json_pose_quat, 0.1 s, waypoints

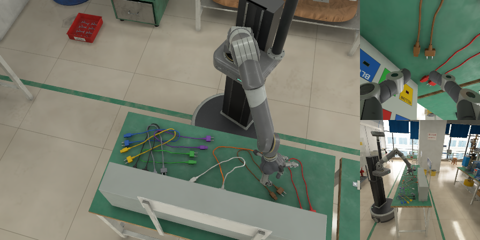R 446 505 934, 5 35 -93, -98 18 1, 32, tips 0 -29 176, 30 125 157, 0 27 178, -30 124 157. Base. Camera 1091 554 2471, -35 -35 -87, -64 77 -5
{"arm": {"position": [0.446, 0.505, 0.934], "rotation": [0.136, -0.629, 0.756, 0.120], "gripper": 0.032, "thumb": [0.000, -0.029, 0.176], "index": [0.030, 0.125, 0.157], "middle": [0.000, 0.027, 0.178], "ring": [-0.030, 0.124, 0.157]}, "base": [0.000, 0.000, 0.000]}

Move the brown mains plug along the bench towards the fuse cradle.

{"arm": {"position": [0.436, 0.522, 0.913], "rotation": [0.133, -0.658, 0.730, 0.129], "gripper": 0.033, "index": [0.030, 0.124, 0.157], "middle": [0.000, 0.028, 0.178], "ring": [-0.030, 0.125, 0.157]}}
